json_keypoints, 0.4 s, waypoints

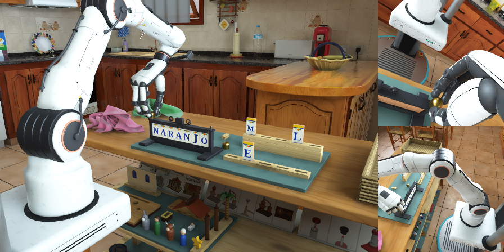R 545 123 130, 0 -1 -100, -98 21 0, 15, tips 23 46 176, 34 83 178, 8 83 177, -15 61 79, -31 60 72. Camera -351 -650 425, 79 54 -29, 56 -83 -1
{"arm": {"points": [544.7, 124.5, 250.3, 562.2, 119.3, 130.4, 527.7, 126.9, 130.3], "thumb": [22.5, 46.5, 176.0], "index": [34.4, 83.4, 178.1], "middle": [8.4, 82.6, 177.1], "ring": [-14.6, 61.2, 79.2], "little": [-31.3, 59.8, 71.9]}}

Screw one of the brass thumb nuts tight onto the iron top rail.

{"arm": {"points": [544.9, 123.4, 249.5, 554.3, 119.6, 129.5, 535.7, 128.7, 129.6], "thumb": [21.8, 56.4, 173.2], "index": [32.9, 76.6, 176.2], "middle": [8.2, 77.1, 174.8], "ring": [-15.0, 61.6, 78.8], "little": [-30.4, 59.3, 72.3]}}
